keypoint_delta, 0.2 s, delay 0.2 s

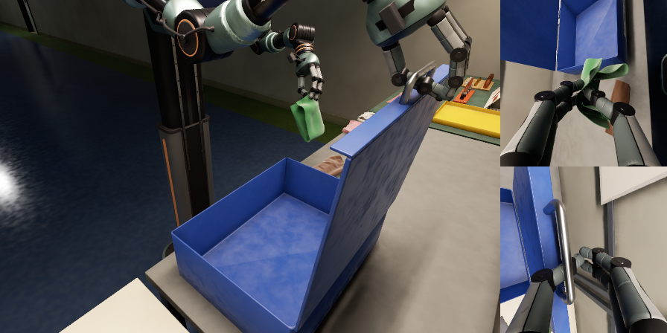R 258 118 386, 61 76 -22, 57 -62 -54, 0, tips 0 -7 145, 12 2 146, -12 2 146. L 199 314 924, 9 68 -73, -56 64 53, 0, tips 0 8 147, 12 -6 148, -12 -7 148. Base. Camera 1458, 0 54 84, 100 0 0

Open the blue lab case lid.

R490497509503498498503498498t500503499i500500499m500500499 L499500501501499499501499499t500481491i500515493m500514494 B500500500
